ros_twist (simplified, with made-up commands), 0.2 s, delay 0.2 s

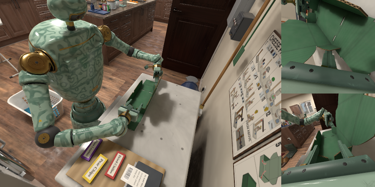R 487 -21 68, -2 99 -14, 100 2 0, 63. L 531 227 46, 33 -78 -53, -14 52 -84, 0. Base. Camera 696 -494 656, -26 67 -70, 90 42 7

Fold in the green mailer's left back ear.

right_twist: {linear: {x: 0.000, y: 0.000, z: 0.000}, angular: {x: 0.00, y: 0.00, z: 0.00}}
right_gripper: {position: 0.063}
left_twist: {linear: {x: -0.029, y: -0.112, z: -0.011}, angular: {x: 0.00, y: 0.00, z: 0.00}}
left_gripper: {position: 0.000}
cmd_vel: {linear: {x: 0.000, y: 0.000}, angular: {z: 0.00}}
